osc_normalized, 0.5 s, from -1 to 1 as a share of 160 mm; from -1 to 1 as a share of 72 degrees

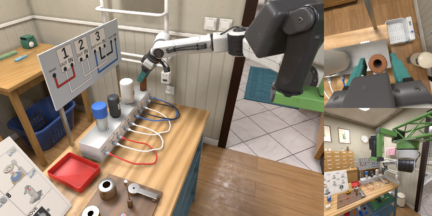R 1004 -334 159, 49 0 -87, 0 -100 0, 58. Base. Camera 519 604 712, 30 -75 -58, -93 -37 0

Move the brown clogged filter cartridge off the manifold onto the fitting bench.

[0.051, 0.004, -0.077, 0.000, 0.000, 0.000, 0.27, 0.000, 0.000, 0.000]
